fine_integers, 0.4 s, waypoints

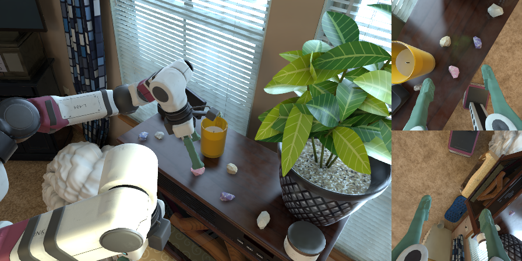R 526 34 1269, 0 0 -100, 0 100 0, 100. L 479 395 1181, 33 10 -94, 42 -91 6, 98. Camera 684 -170 1769, -26 71 -65, 93 37 3
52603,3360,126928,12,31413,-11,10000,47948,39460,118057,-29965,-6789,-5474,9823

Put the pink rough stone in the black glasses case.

52634,3353,126903,14,31417,-3,10000,48347,40632,114240,-29160,-8322,-4811,5140
